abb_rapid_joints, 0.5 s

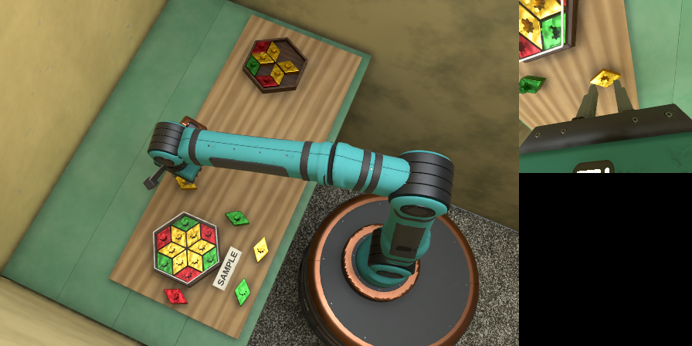R joints -15 4 99 0 77 105, 677 160 81, 0 0 -100, 100 0 0, 30. Camera 300 489 1403, 14 -31 -94, -89 -46 2
MoveAbsJ [-14.7,4.3,98.9,-0.2,76.8,104.7], vmax, fine, tool0;
g_MoveTo 29.5;

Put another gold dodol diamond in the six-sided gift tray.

MoveAbsJ [-14.5,4.3,99.1,0.0,76.6,104.4], vmax, fine, tool0;
